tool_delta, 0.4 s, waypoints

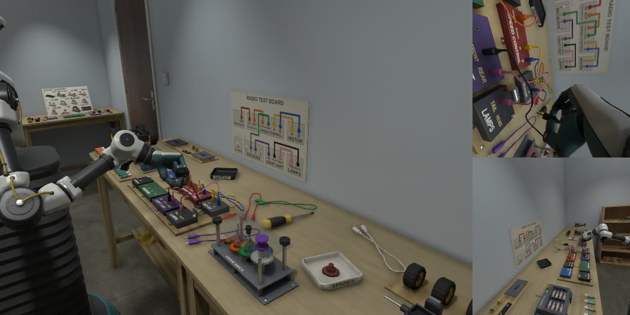R -178 392 938, 57 72 -39, 61 -6 79, 0, tips 18 36 106, 19 56 108, 7 45 62, -10 44 55, -22 42 51. Base. Camera 533, -1 31 95, 100 3 0

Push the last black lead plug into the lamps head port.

R536487548501499501500t501511495i502488493m500501499r500500499l500501499 B500500500
